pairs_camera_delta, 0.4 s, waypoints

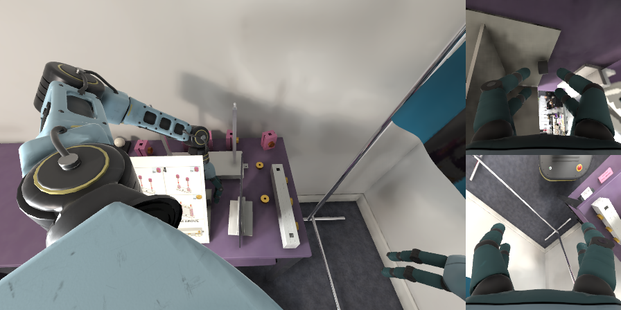R 351 245 354, 0 62 79, -72 -54 43, 112, tips 19 -66 131, 19 66 131, -19 66 131, -19 -66 131. L -86 150 681, 13 94 32, 97 -18 14, 39, tips 19 27 131, 19 -27 131, -19 -28 131, -19 28 131. Base. Head 44 52. Camera 1416, 0 -62 -79

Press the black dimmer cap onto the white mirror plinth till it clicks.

R: position x=+0 y=+0 z=+0 | L: position x=+2 y=+20 z=+8 rotation rx=+0.0 ry=-0.6 rz=-1.4 grip=+1 thumb thumb_x=+0 thumb_y=+0 thumb_z=+0 index index_x=+0 index_y=-1 index_z=+0 middle middle_x=+0 middle_y=+0 middle_z=+0 ring ring_x=+0 ring_y=+0 ring_z=+0 | head pan=-0.2 tilt=+0.0
